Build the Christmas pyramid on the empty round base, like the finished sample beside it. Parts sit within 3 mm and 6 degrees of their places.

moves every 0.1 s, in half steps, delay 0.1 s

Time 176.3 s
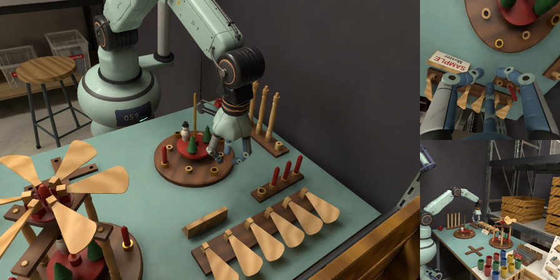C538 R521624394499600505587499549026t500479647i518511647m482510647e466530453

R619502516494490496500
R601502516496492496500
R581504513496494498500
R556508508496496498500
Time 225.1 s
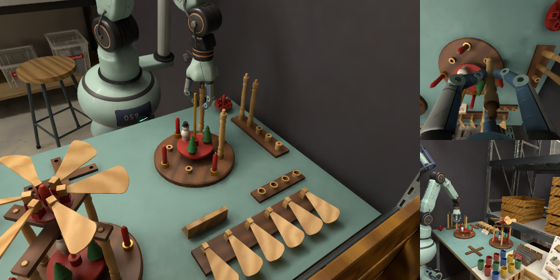C538 R499620452500600501600499508013t500486647i513507648m487508647e444499488

R497502490502500500500
R497502488
R497502490
R497502490500500498500
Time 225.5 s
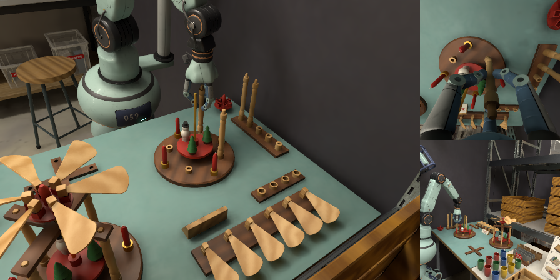C538 R498620450500600502600499508013t500486647i513507648m487508647e445499487

R499504492
R500508496
R502510500
R500510500502500500500
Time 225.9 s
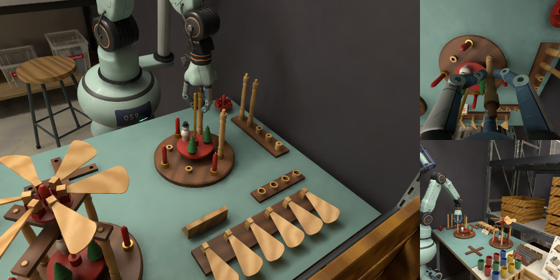C538 R498621449501600502600499508013t500486647i513507648m487508647e445500486

R498510498
R498512496502500498500
R498510498502500498500
R498508500
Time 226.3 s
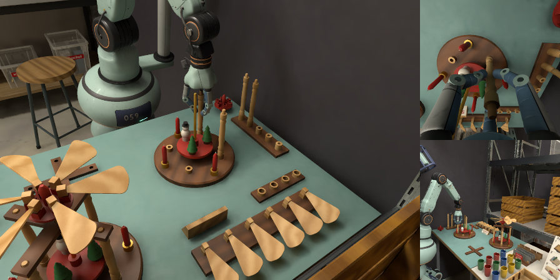C538 R498623448502600503600498508013t500486647i513507648m487508647e446501485

R500506500
hold
R500500500t500501499i498499498m502499499
Ri497499497m503498498
Rt500502499i496498496m504497498
Rt500504498i494498495m506496497
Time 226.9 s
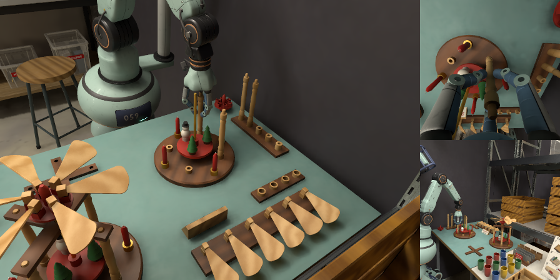C538 R497624448502600504600498508015t500485647i514508647m486508647e447501484

Rt500505498i492497496m508496497
Rt500507497i490496496m509495496
Rt500491498i502502497m501500497
Rt500489497i508505498m498501497
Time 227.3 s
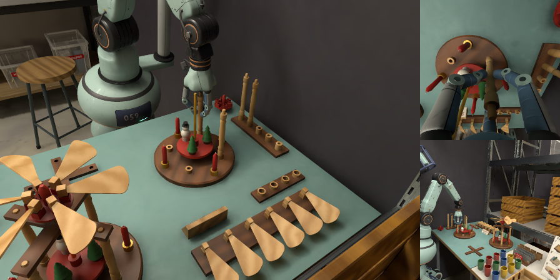C538 R497624448502600504600498508014t500485647i513508646m487507647e447501484

Rt500490496m494504498
Rt500492500i509505501m493504501
Rt500500502i502500502m496503502
Rt500503503i499499502m499501502
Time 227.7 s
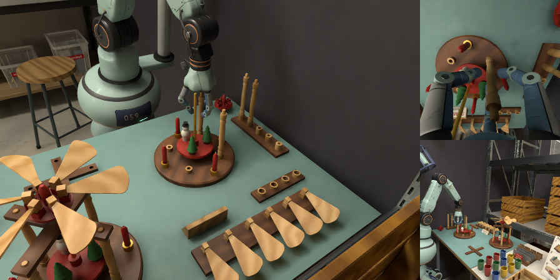C538 R497624448502600504600498508032t500473644i521513644m482510645e447501484

Rt500505502i497498502
Rt500504501
hold
Ri499499500
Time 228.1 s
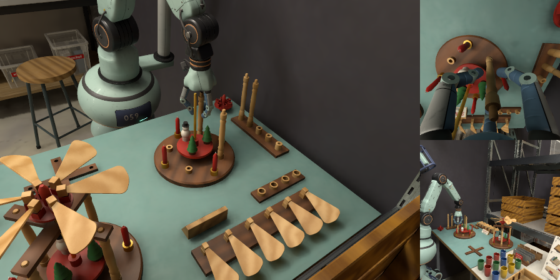C538 R497624448502600504600498508027t500478647i519511647m482511647e447501484

hold
hold
R500484500t500499500i501501500m499501500
R500466500
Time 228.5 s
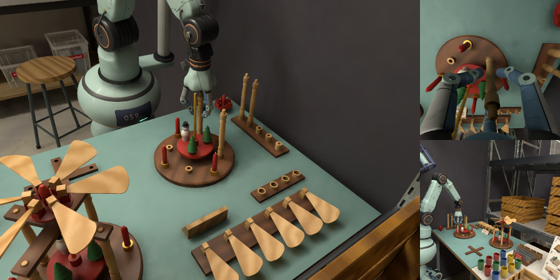C538 R497624448502600504600498508026t500479647i519511646m482511647e447501484

R500442500
R500424500
R498422500
R500428500
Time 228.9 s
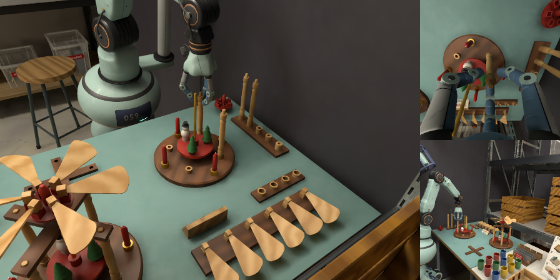C538 R497610448502600504600497508029t500478647i520511647m481511647e441498489

R510450505
R523470512
R550482525
R578486541500502502500
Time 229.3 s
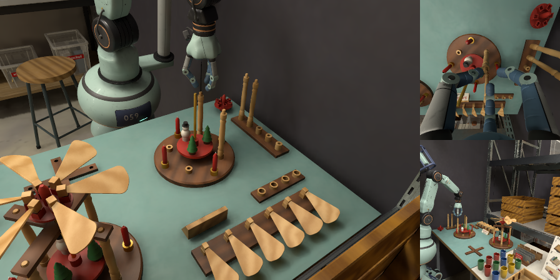C538 R501601450502600504600497508029t500478647i520512647m481511647e437496493

R601490553498504502500
R613492557
R609494557498502498500
R601496555498502498500
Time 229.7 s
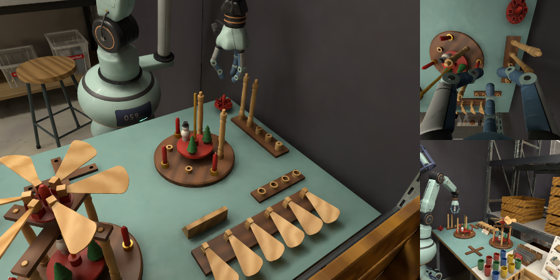C538 R522598461500600502600499507029t500478647i520512647m481511647e447499491

R585498546
R566502534500502500500
R549504523
R531508516
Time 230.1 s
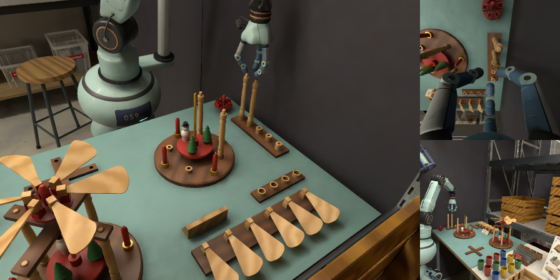C538 R539598470500600501600500505029t500478647i520512647m481511647e459504491

R516512507
R504514502
R500512500
hold
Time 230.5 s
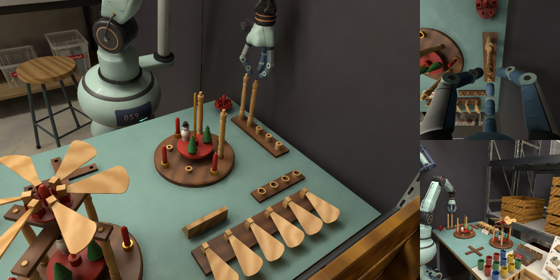C538 R542601472501600501600499505029t500478647i520512647m481511647e463506491

R500502500
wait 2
R500508500
R500520500498502500500
R500536500
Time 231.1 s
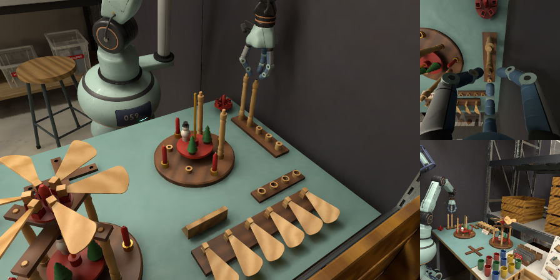C538 R542602472501600502600499505029t500478647i520512647m481511647e463506490

R500548502
R500556500500500498500
R500558500
R500556500
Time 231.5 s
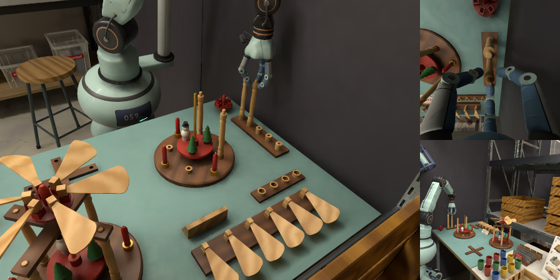C538 R542612472501600501600499504029t500478647i520512647m481511647e466508489

R502552500
R500540500
R500526500
R500512500
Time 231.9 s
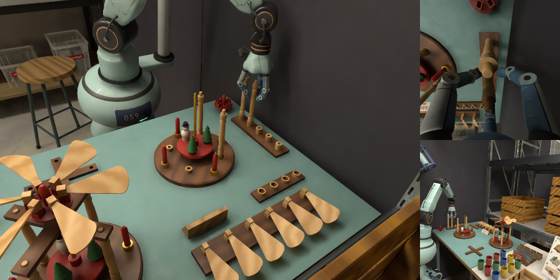C538 R542622472501600501600499504029t500478647i520512647m481511647e471511488

R500504500
R500500500
hold
Rt500509500i492495500m507495500
hold
